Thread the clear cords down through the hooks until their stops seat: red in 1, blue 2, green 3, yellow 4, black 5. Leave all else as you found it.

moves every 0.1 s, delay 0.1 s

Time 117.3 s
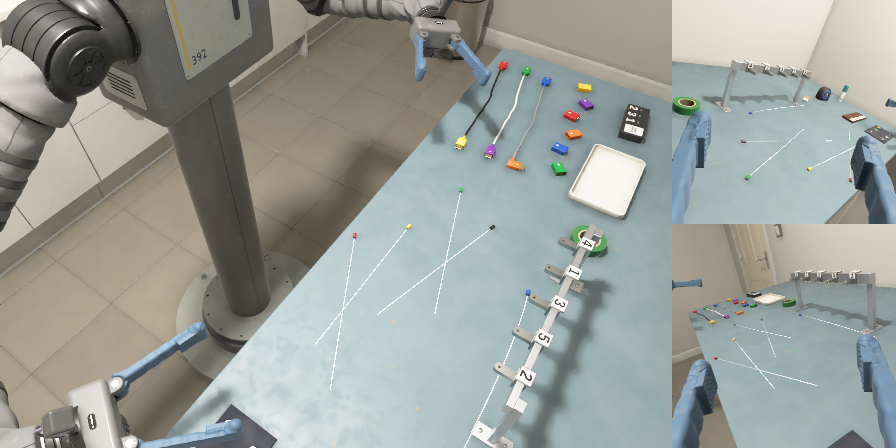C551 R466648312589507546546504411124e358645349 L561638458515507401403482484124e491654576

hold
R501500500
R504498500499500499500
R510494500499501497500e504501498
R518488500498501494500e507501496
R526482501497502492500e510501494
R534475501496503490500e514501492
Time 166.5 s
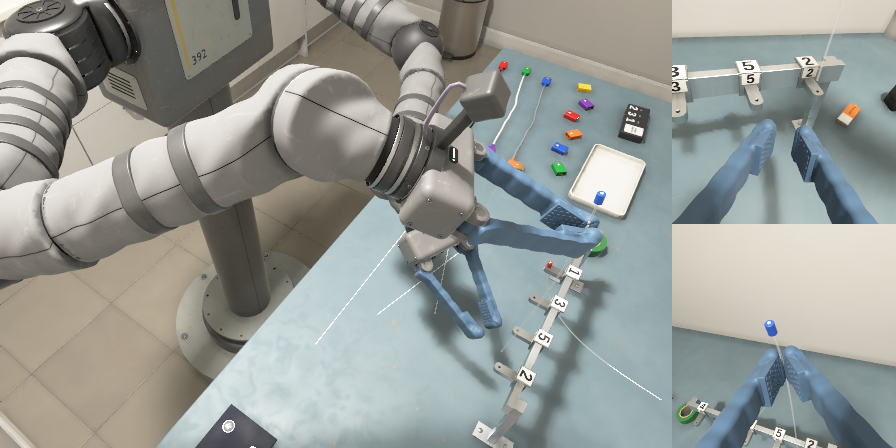C551 R558582316592536483483498402000e420587320 L556655331545542422413500450016e541625464

R499504491
R499503494
hold
hold
hold
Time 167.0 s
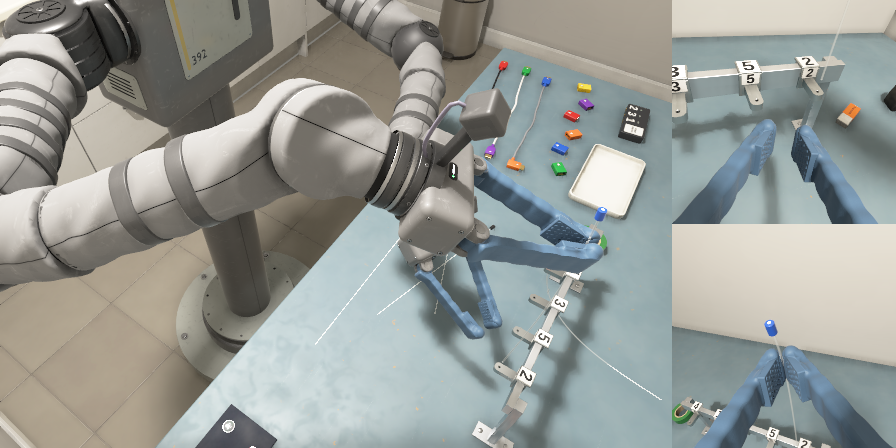C551 R558583313592536483483498402000e419588319 L556655331545542422413500450016e541625464

hold
R500503500
R500505500
R500506500
R500507500
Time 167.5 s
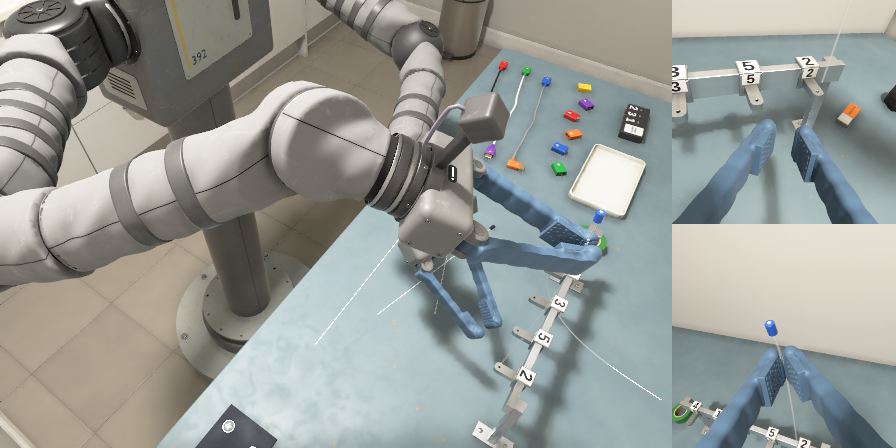C551 R558584313592536483483498402000e419588319 L556655331545542422413500450016e541625464

R500507500
R500508500
R500508500
R500509500
R500510500
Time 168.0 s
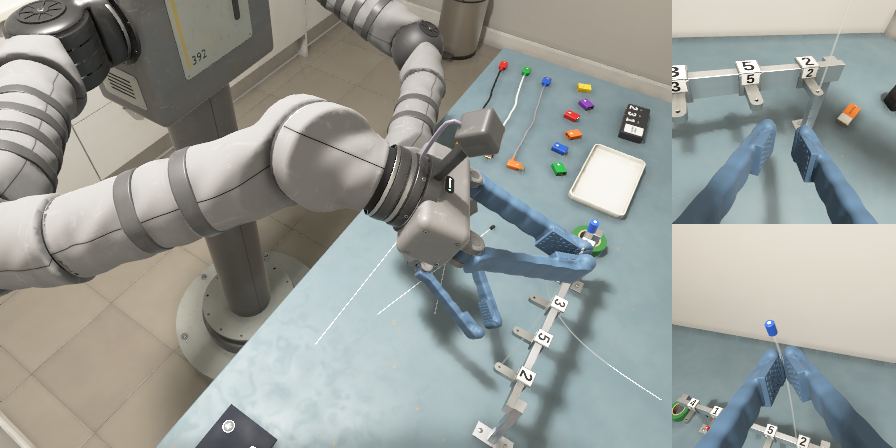C551 R558587313592536483482498402000e419589319 L556655331545542422413500450016e541625464

R500510500
R500507500
R500504500
hold
hold
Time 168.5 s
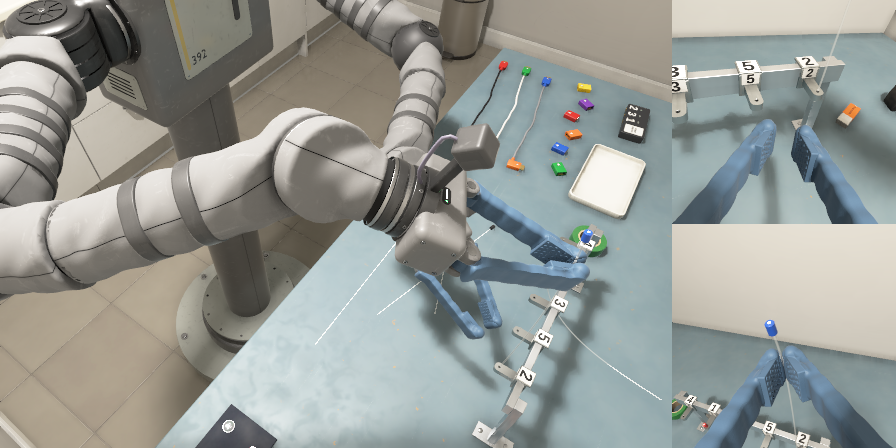C551 R558590313592536483483498402000e418591319 L556655331545542422413500450016e541625464

hold
R497517504499500499500 L501502515502497503496
R493535508497500497500 L502505532504494506500
R487548511496500495500 L504509551506490510500
R483549513495500492500 L504511562508489512500
R481546513495500491500 L504511569509490513500
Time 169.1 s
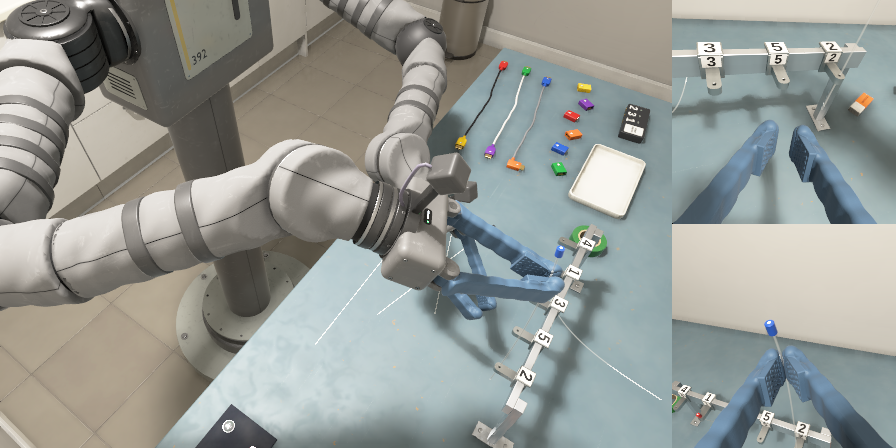C551 R555601315593532482482495402000e415596319 L557657341547549427417496444012e544626469

R481544513495500490500 L504512572510492514500
R485539510496500491500 L504513573511493514500
R490537508496500492500 L504513573512493514500
R498533503498500495500 L504513574512491513500
R503532499 L504513574512489513500
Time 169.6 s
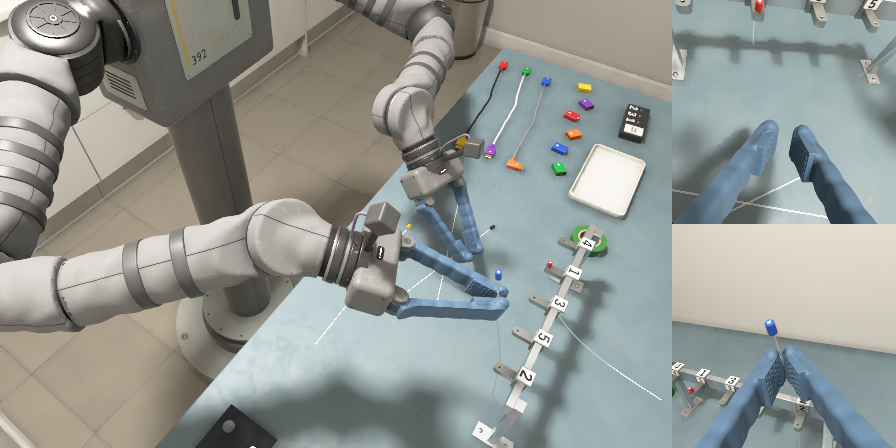C551 R549618320596519480481491402000e405611320 L558662370544567440426490434012e551627488

R507529496501500500500 L504514573512486513500
R509530496 L504515572511483513500
R510530496501500502500 L503516570511481513500
R510530496501500502500 L503517568510479512500
R510529495502500502500 L503518567510479512500
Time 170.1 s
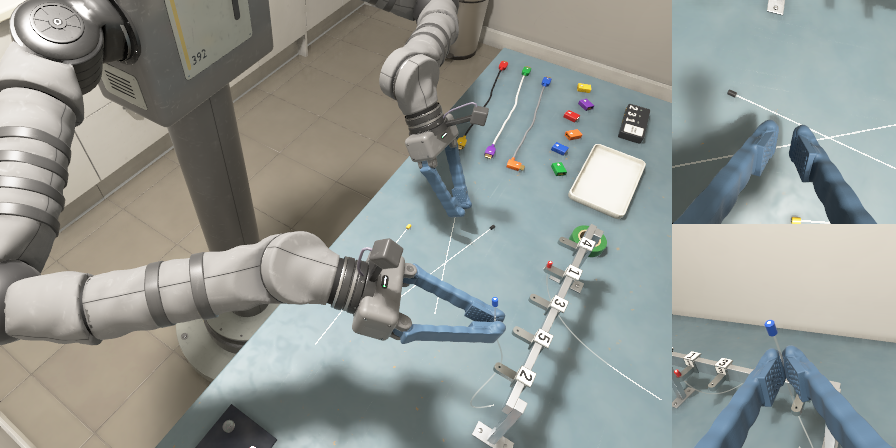C551 R552630319596520480481492402000e406619322 L560668400541582460443489419012e555625505

R510528496502499502500 L504518565510479511500
R510528495502500502500 L503517559509482510500
R509527496502500502500 L502515549507485509500
R507524497502500502500 L501510532505490506500
R505519498
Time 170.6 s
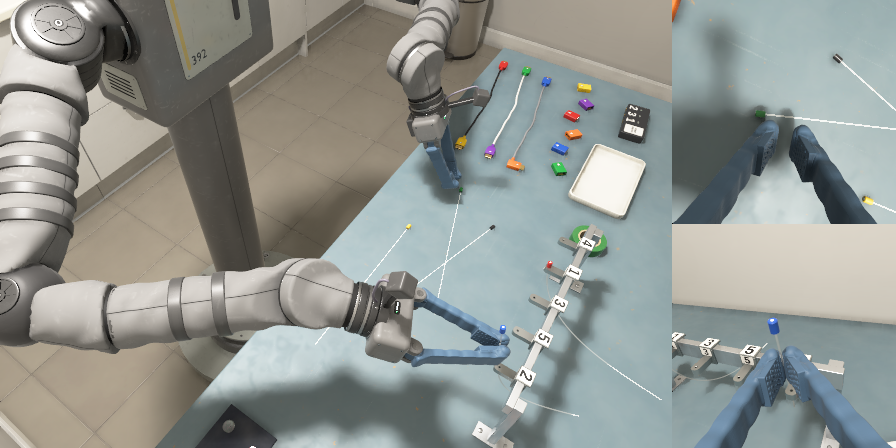C551 R556642317596523481482494402000e410623323 L561675424537591479467492406012e556621517

R502512498501500501500
R501507500
hold
hold
hold
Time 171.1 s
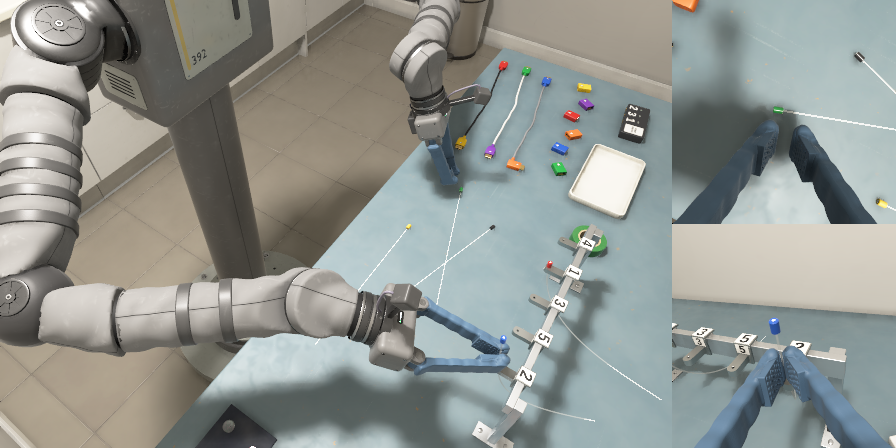C551 R557646316595524482482495402000e412625324 L561675426536592482470493405012e557621519

hold
hold
hold
hold
R500500500500500500528
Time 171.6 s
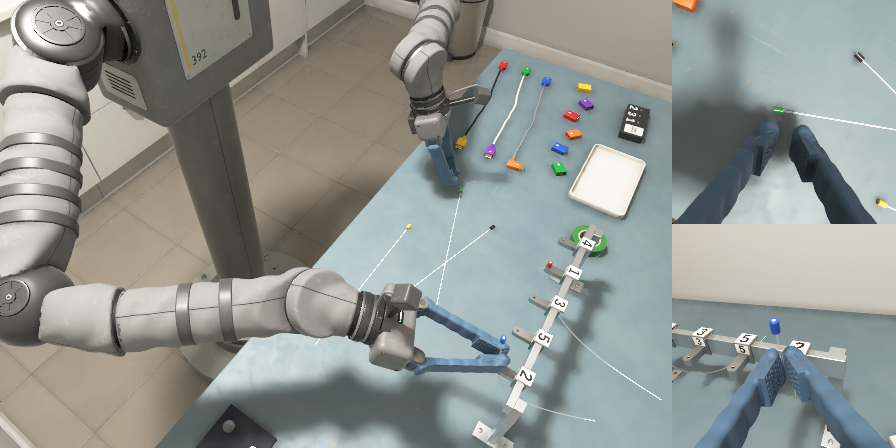C551 R557646316595524482482495402000e412625324 L561675426536592482470493405012e557621519

hold
hold
hold
hold
hold
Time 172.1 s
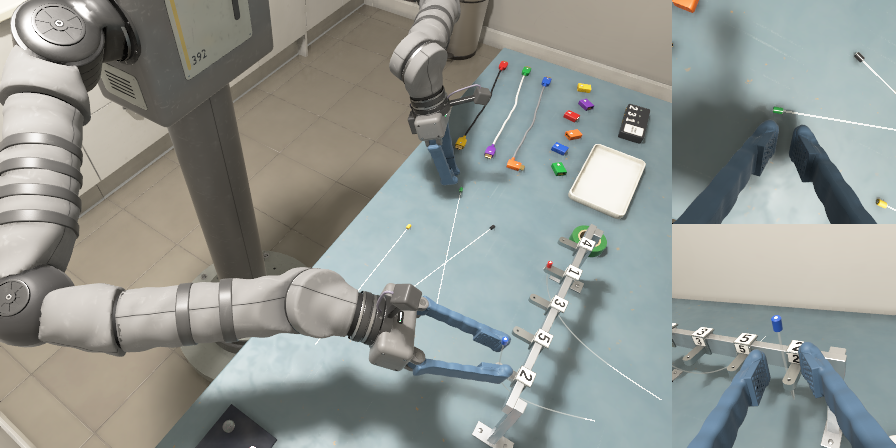C551 R557646316595524482482495402028e412625324 L561675426536592482470493405012e557621519

R500498500501501503500
R500495500503502509500
R500490499505504516500
R499486499508506523500
R497485500509507527500
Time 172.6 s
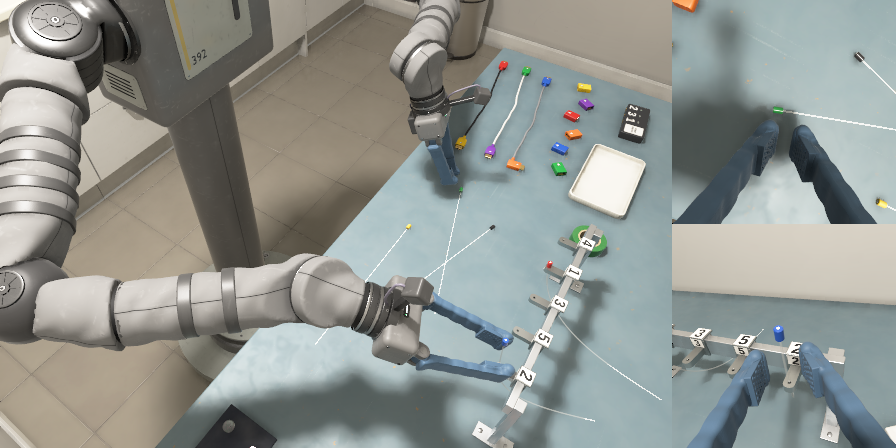C551 R557644316592534480480497402028e413619322 L561675426536592482470493405012e557621519

R496484501510507529500e533448497
R496484502510507530500
R496484502510507531500
R496484503510507529500
R496486503508506525500
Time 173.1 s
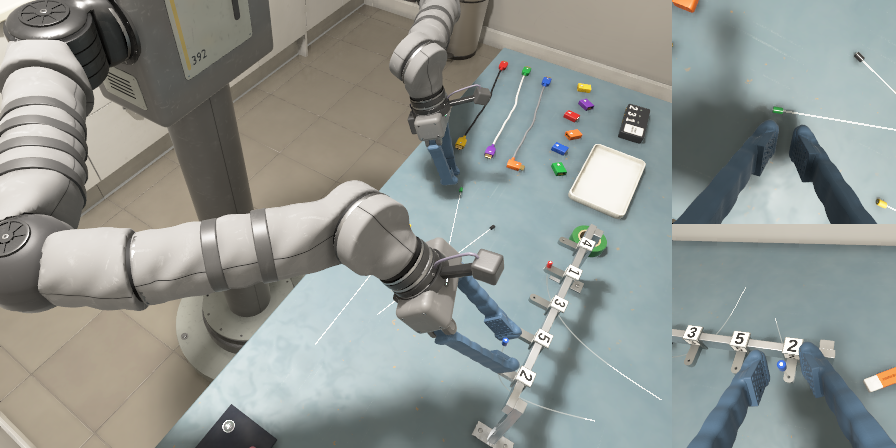C551 R556638316569569478470500405028e426598321 L561675426536592482470493405012e557621519

R497489502506504518500
R498493502504503511500
hold
hold
hold
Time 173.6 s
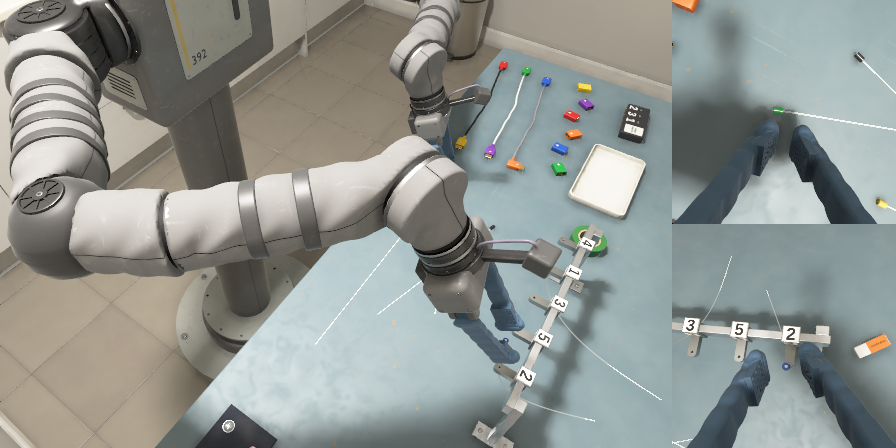C551 R555634317552583481465500406028e438589325 L561675426536592482470493405012e557621519

hold
R502500499499499500500
R503500497
hold
R502500498
hold
